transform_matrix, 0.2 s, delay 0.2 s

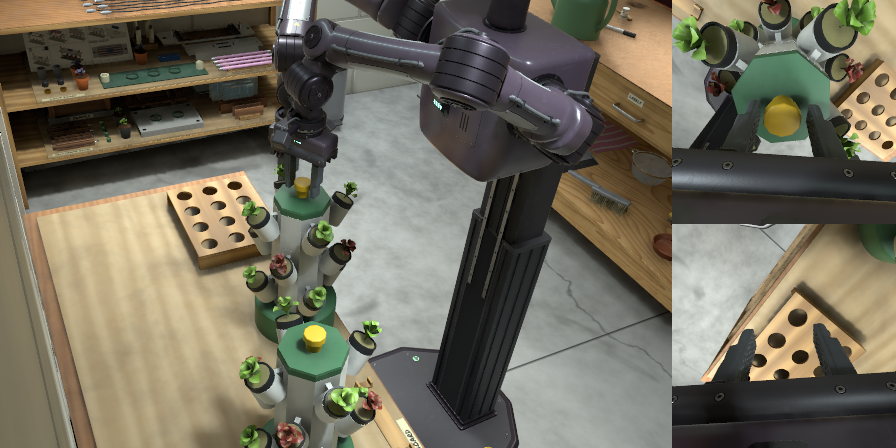R 357 -252 220, 0 1 -100, 74 68 1, 55. L 441 -22 359, 0 0 -100, 50 -87 0, 44. Base. Camera 951 952 1138, -41 -67 -62, -88 46 8
right matrix: -0.677 0.736 0.005 0.357 0.736 0.677 0.005 -0.252 0.000 0.007 -1.000 0.220; gripper: 0.055
left matrix: 0.869 0.495 0.000 0.441 0.495 -0.869 0.000 -0.022 0.000 0.000 -1.000 0.359; gripper: 0.044
base: 0.000 0.000 0.000

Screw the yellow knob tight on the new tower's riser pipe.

right matrix: -0.677 0.736 0.005 0.358 0.736 0.677 0.005 -0.252 0.000 0.007 -1.000 0.221
left matrix: 0.869 0.494 0.000 0.441 0.494 -0.869 0.000 -0.020 0.000 0.000 -1.000 0.359
